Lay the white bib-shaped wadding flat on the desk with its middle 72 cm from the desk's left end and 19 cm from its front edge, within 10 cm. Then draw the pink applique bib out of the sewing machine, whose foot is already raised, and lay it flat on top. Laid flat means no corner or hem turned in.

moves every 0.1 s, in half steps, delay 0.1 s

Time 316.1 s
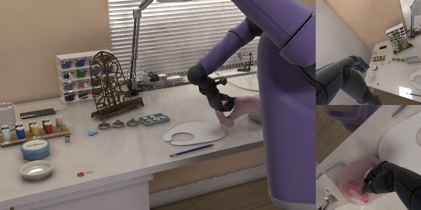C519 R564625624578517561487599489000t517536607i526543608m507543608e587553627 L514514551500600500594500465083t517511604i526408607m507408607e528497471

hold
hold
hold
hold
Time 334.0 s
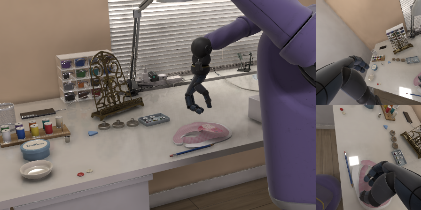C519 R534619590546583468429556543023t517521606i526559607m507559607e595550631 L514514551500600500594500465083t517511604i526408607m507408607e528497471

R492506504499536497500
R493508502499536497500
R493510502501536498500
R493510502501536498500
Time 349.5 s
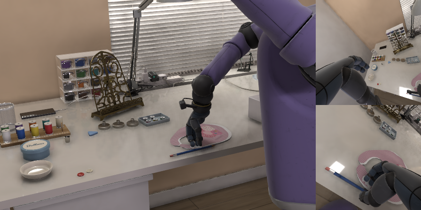C519 R527645578513591460472542586025t517519606i526560606m507560606e580563620 L514514551500600500594500465083t517511604i526408607m507408607e528497471

hold
R503488497
R503474497i500503501m500503501
R497458495502500501500
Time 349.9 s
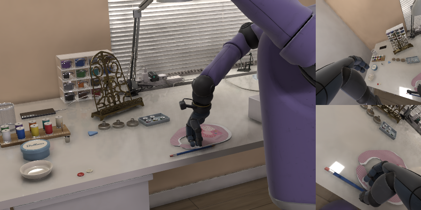C519 R527644578514591460472542586026t517519606i526561606m507561606e580562621 L514514551500600500594500465083t517511604i526408607m507408607e528497471

R493448489e487470496
R474440475506496502500i500499500m500499500
R459432462511492504500i500499500m500499500
R447424454513492504500
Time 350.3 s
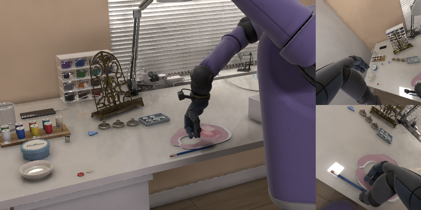C519 R524633575513592463469539587027t517519606i526561607m507561607e575555618 L514514551500600500594500465083t517511604i526408607m507408607e528497471

R445420454513492504500
R449426457513492506500
R456436461511492505500
R467452473508494502500e471472466
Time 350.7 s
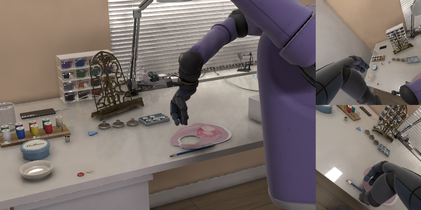C519 R512618566512596473463529588026t517519606i526561607m507561607e566548609 L514514551500600500594500465083t517511604i526408607m507408607e528497471

R478468483506496502500
R490484493
hold
hold
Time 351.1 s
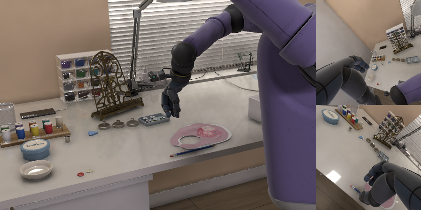C519 R508612563511597477461526588026t517519606i526561607m507561607e563545606 L514514551500600500594500465083t517511604i526408607m507408607e528497471

hold
hold
hold
hold
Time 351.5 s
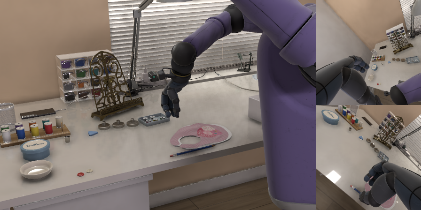C519 R508612563511597477460526588026t517519606i526561607m507561607e563545606 L514514551500600500594500465083t517511604i526408607m507408607e528497471

R503498499
hold
hold
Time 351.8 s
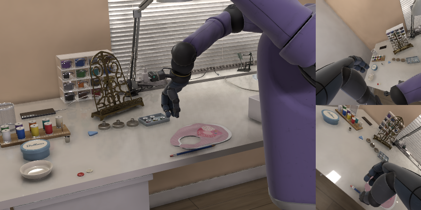C519 R508613563511597477461526588026t517519606i526561607m507561607e563546606 L514514551500600500594500465083t517511604i526408607m507408607e528497471

hold
hold
hold
hold
hold
hold
hold
R503498499
done
